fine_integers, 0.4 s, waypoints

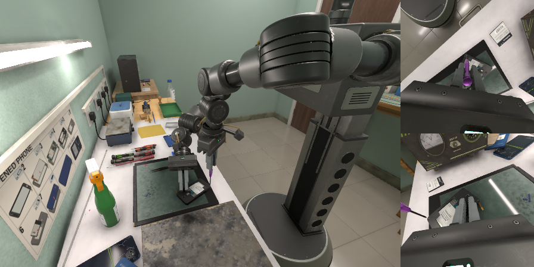R 618 156 29, 5 86 -51, 100 -5 0, 8. L 517 154 123, 0 0 -100, 66 75 0, 16. Camera 636 651 521, -14 -87 -48, -99 16 0
61812,15558,2898,-16416,-15593,-9369,791,51701,15366,12258,11146,29335,37,1591

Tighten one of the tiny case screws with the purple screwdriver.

61823,15452,2605,-16492,-15614,-9295,896,51839,15209,12249,4590,31046,49,30
